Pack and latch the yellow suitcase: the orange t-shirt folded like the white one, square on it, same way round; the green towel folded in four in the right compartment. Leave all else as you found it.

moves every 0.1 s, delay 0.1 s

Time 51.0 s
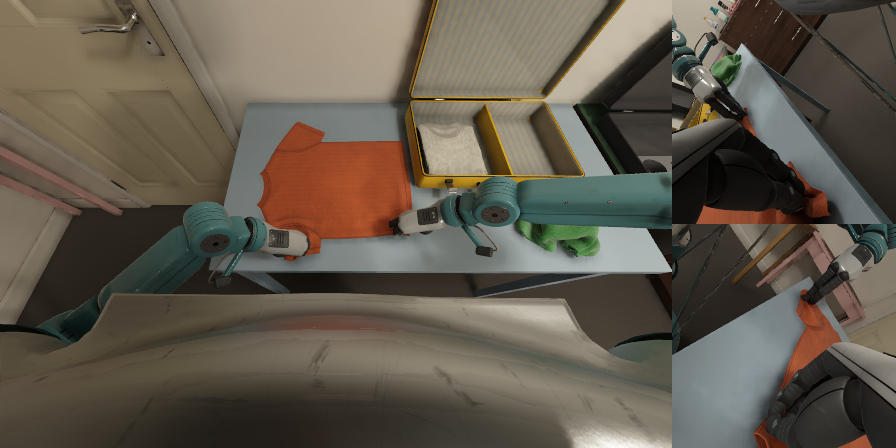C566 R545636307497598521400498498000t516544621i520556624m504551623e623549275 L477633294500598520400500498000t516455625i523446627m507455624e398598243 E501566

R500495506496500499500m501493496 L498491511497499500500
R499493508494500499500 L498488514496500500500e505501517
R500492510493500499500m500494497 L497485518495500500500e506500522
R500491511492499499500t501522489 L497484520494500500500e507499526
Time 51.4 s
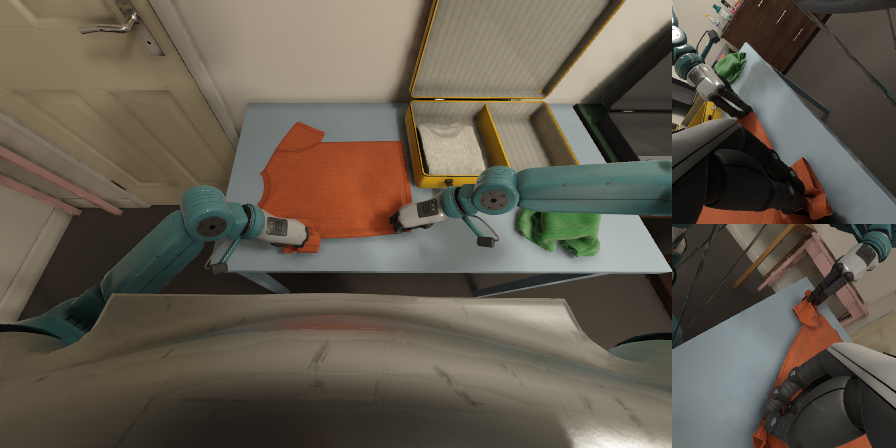C566 R545634309498599514400499498000t518544622i524556624m505550623e622547278 L476629298500599516400500498000t516455625i523446627m507455624e399598248 E501566

R499492512491499498500 L497484522493500500500
R499492512491500498500 L497485522492500500500
R499493512491500499500 L498487521491500499500
R500494511490500500500 L498489519490500499500
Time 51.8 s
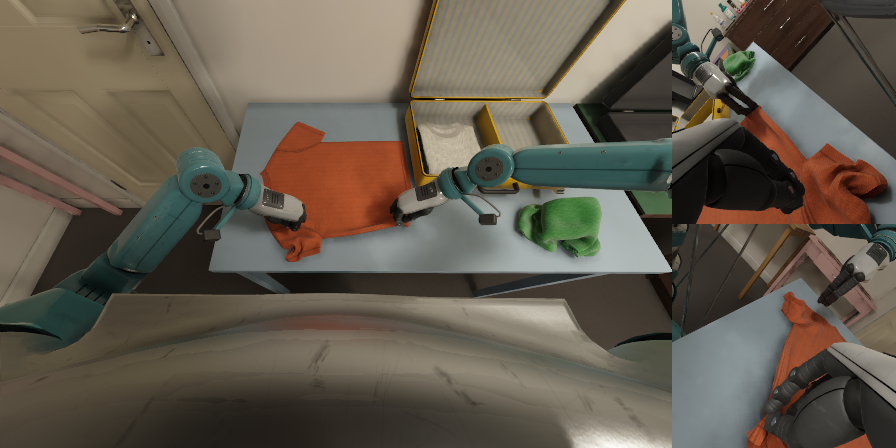C566 R545631313500600501400500498000t518545622i524556624m504548622e619545282 L475622307500600506400500498000t516454625i523448626m507454624e402597259 E501566

R499496511490500500500 L498490519490500500500t499503499i498501499m497495501
R500496511490501500500 L498491519490500500500
R500497511491500500500 L498493517491500500500
R500497509493500500500t501522489 L499494515492500500500t501486494i499512496m499501500
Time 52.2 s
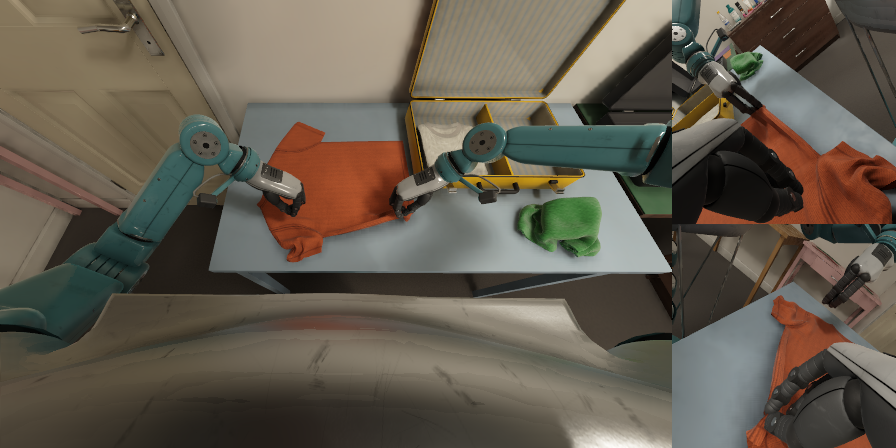C566 R544628318500599485400500498000t518545622i524556624m504548622e615547287 L474618315500599489400500498000t515457624i521447626m504452624e407594272 E501566

R499498507495500500500 L499495512494500500500t501488495i499510496
R499499505496500500500m501495498 L500496508496500500500t500497499i500504499m500499501
L500498504498500500500t500500499i500502499m500498501
Ri495482492
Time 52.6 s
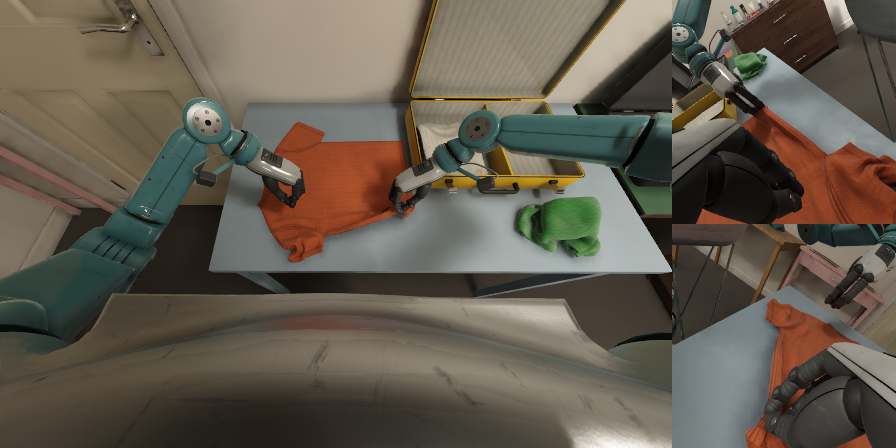C566 R544628320500598479400499498000t518545622i524556624m504548623e612548289 L474616318500599483400500498000t515456624i522448626m504452624e409592276 E501566

hold
Ri498481492 Lt500498499
Rt503522489
Rt503523489
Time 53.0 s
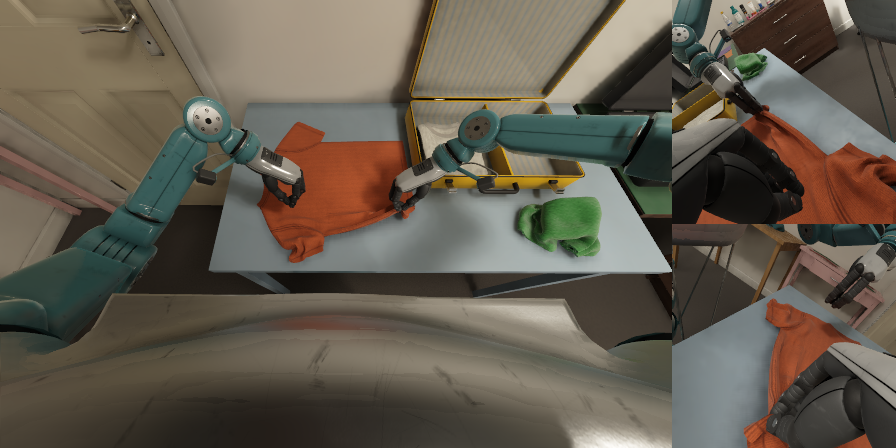C566 R544628320500598480400500498000t516545622i518557625m504548623e612548289 L474616318500598483400500498000t515457623i522448626m504451625e409592276 E501566

Ri502479491m500494497
R501500500t502523488
Rt503523488
Ri504478491
Rt503524488
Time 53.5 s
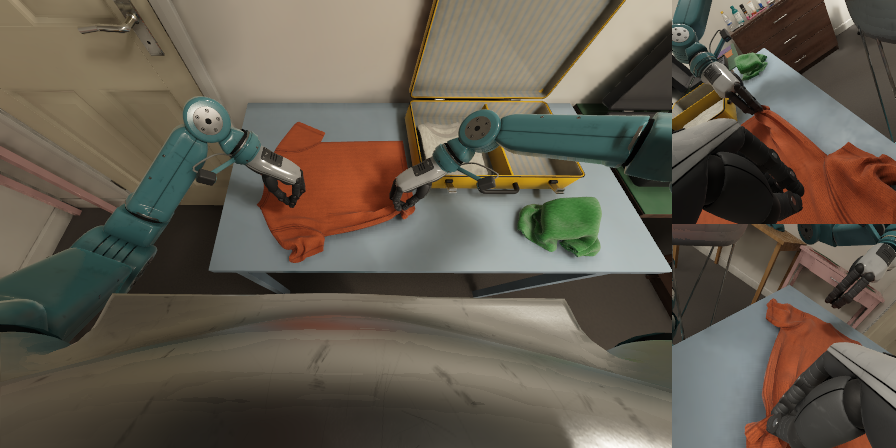C566 R544628320500598480400499498000t515545622i516558625m504546623e612548289 L474616318500598483400500498000t515457623i522448626m504451625e409592276 E501566

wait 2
Rm501495497 L500501498t500501500i500499500m500497501
L500501495502500500500t499510501i501490502m499488502
L500502491503500500500t499521501i501480502m499483501
Ri503477490 L501502488504500500500t500522501i500482501m500483500
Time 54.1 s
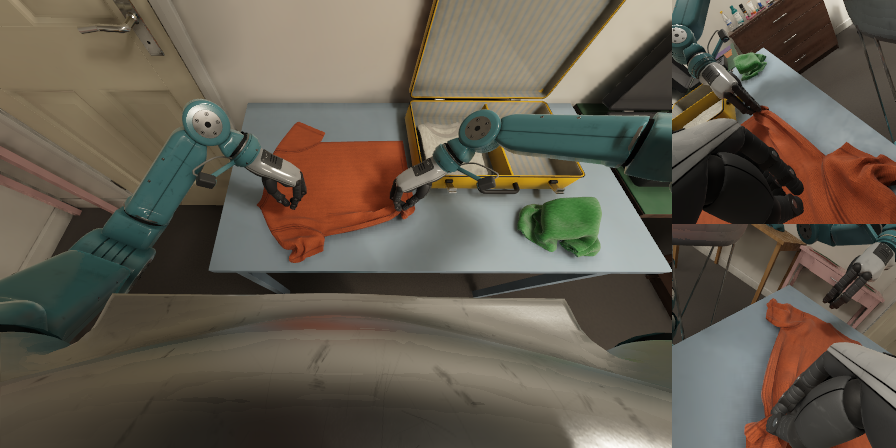C566 R544628320500598480400499498000t516545622i516558626m503546623e612548289 L474617317500599484400500498004t514462624i523442627m503444626e408592275 E501566

L501502486505500500500i499486499m501487499
L501502484505500500500i498494498m501491499
Rt502523488 L501504483505500500500t500502500
L502504483506500500500i499500499m500498500
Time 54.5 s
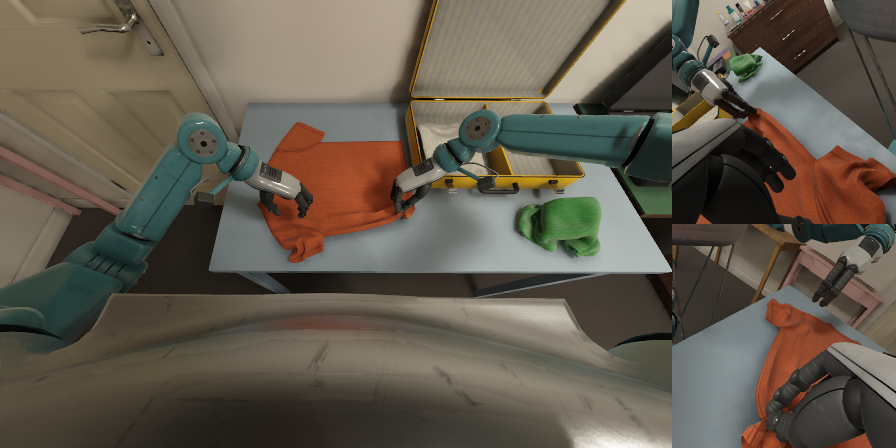C566 R544628320500598480400499498000t516547622i523557626m504542621e612548289 L474618311500600491400500498039t514481624i522426626m504427625e405594270 E501566

L501505484506500500500
L501505484506500500500t501499500i500501500
L501506485506500500500
L501506485507500500500
